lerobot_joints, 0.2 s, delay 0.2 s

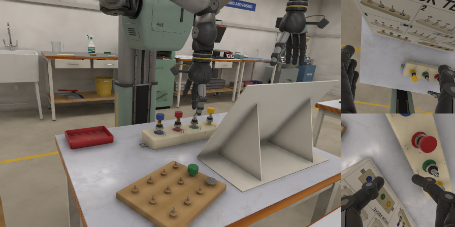R joints 103 32 -113 114 -71 4 22, 468 -141 143, 0 0 -100, -85 53 0, 44, tips 0 -32 145, 23 104 128, 0 30 147, -23 104 128. L joints 123 8 -126 73 -70 40 -119, 620 94 312, 0 0 -100, 0 -100 0, 126, tips 0 76 145, 23 -74 147, 0 -74 147, -23 -74 147. Torso joints 788. Base. Camera 982 -713 357, -71 63 -30, 65 76 7
{"right_j1.pos": 103.5, "right_j2.pos": 32.0, "right_j3.pos": -112.9, "right_j4.pos": 113.7, "right_j5.pos": -71.0, "right_j6.pos": 3.9, "right_j7.pos": 22.1, "right_grip.pos": 35, "right_thumb_x.pos": 0.0, "right_thumb_y.pos": -31.6, "right_thumb_z.pos": 144.6, "right_index_x.pos": 23.0, "right_index_y.pos": 103.5, "right_index_z.pos": 128.3, "right_middle_x.pos": 0.0, "right_middle_y.pos": 29.6, "right_middle_z.pos": 146.5, "right_ring_x.pos": -23.0, "right_ring_y.pos": 103.5, "right_ring_z.pos": 128.3, "left_j1.pos": 123.4, "left_j2.pos": 8.4, "left_j3.pos": -126.3, "left_j4.pos": 73.4, "left_j5.pos": -70.4, "left_j6.pos": 40.0, "left_j7.pos": -118.7, "left_grip.pos": 100, "left_thumb_x.pos": 0.0, "left_thumb_y.pos": 75.7, "left_thumb_z.pos": 144.9, "left_index_x.pos": 23.0, "left_index_y.pos": -74.1, "left_index_z.pos": 146.5, "left_middle_x.pos": 0.0, "left_middle_y.pos": -74.1, "left_middle_z.pos": 146.5, "left_ring_x.pos": -23.0, "left_ring_y.pos": -74.1, "left_ring_z.pos": 146.5, "t1.pos": 788.2, "forward.pos": 0.0, "left.pos": 0.0, "turn_left.pos": 0.0}

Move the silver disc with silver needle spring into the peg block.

{"right_j1.pos": 103.2, "right_j2.pos": 24.7, "right_j3.pos": -113.0, "right_j4.pos": 120.4, "right_j5.pos": -68.5, "right_j6.pos": 1.4, "right_j7.pos": 52.8, "right_grip.pos": 35, "right_thumb_x.pos": 0.0, "right_thumb_y.pos": -31.5, "right_thumb_z.pos": 144.7, "right_index_x.pos": 23.0, "right_index_y.pos": 103.8, "right_index_z.pos": 128.5, "right_middle_x.pos": 0.0, "right_middle_y.pos": 29.8, "right_middle_z.pos": 147.0, "right_ring_x.pos": -23.0, "right_ring_y.pos": 103.8, "right_ring_z.pos": 128.5, "left_j1.pos": 123.5, "left_j2.pos": 8.3, "left_j3.pos": -126.3, "left_j4.pos": 73.4, "left_j5.pos": -70.5, "left_j6.pos": 40.1, "left_j7.pos": -118.8, "left_grip.pos": 100, "left_thumb_x.pos": 0.0, "left_thumb_y.pos": 75.8, "left_thumb_z.pos": 144.9, "left_index_x.pos": 23.0, "left_index_y.pos": -74.1, "left_index_z.pos": 146.5, "left_middle_x.pos": 0.0, "left_middle_y.pos": -74.1, "left_middle_z.pos": 146.5, "left_ring_x.pos": -23.0, "left_ring_y.pos": -74.1, "left_ring_z.pos": 146.5, "t1.pos": 787.4, "forward.pos": 0.0, "left.pos": 0.0, "turn_left.pos": 0.0}
